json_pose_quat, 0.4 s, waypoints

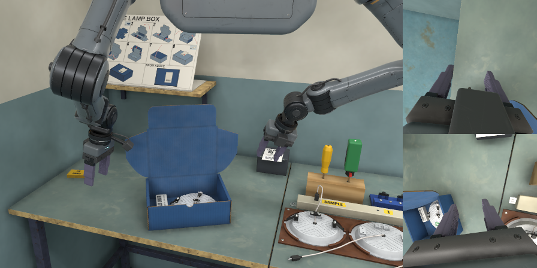R 252 -127 182, 30 30 -90, 8 -95 -29, 50. L 101 411 151, 4 20 -98, 97 -24 -1, 67. Base. Camera -891 7 687, 93 7 -36, 8 -100 1
{"right": {"position": [0.252, -0.127, 0.182], "rotation": [0.153, -0.976, -0.015, -0.158], "gripper": 0.050}, "left": {"position": [0.101, 0.411, 0.151], "rotation": [0.066, -0.784, -0.612, -0.076], "gripper": 0.067}, "base": [0.000, 0.000, 0.000]}

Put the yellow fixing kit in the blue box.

{"right": {"position": [0.252, -0.127, 0.180]}, "left": {"position": [0.125, 0.483, 0.141], "rotation": [0.088, -0.697, -0.706, -0.087]}}
